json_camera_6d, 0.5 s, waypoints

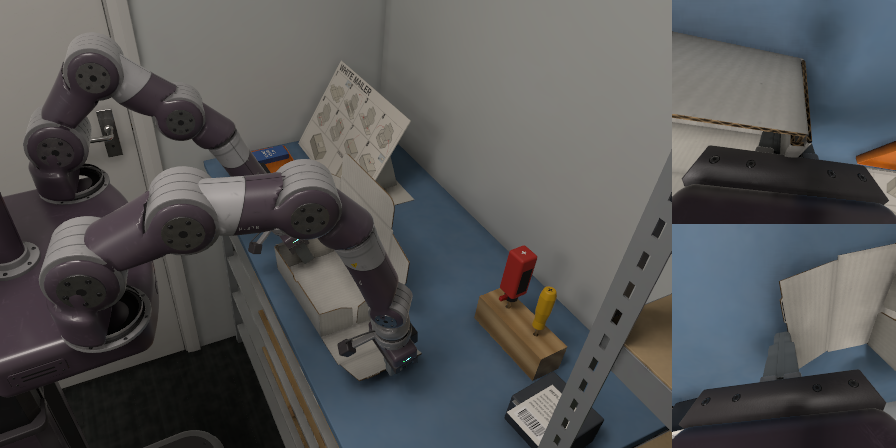R 114 281 1108, 10 66 75, -47 -63 62, 0. L -77 76 1399, 35 60 72, -46 -56 69, 14. Base. Camera 956, 1 -78 -63
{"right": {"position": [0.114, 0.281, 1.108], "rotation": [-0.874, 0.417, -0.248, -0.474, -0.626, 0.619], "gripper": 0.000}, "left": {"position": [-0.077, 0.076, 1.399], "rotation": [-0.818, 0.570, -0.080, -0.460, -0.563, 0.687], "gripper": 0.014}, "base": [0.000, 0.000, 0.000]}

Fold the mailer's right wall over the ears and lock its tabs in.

{"right": {"position": [0.095, 0.243, 1.125], "rotation": [-0.874, 0.414, -0.254, -0.478, -0.824, 0.304], "gripper": 0.000}, "left": {"position": [-0.077, 0.081, 1.405], "rotation": [-0.811, 0.582, -0.061, -0.456, -0.564, 0.688], "gripper": 0.009}, "base": [0.000, 0.000, 0.000]}
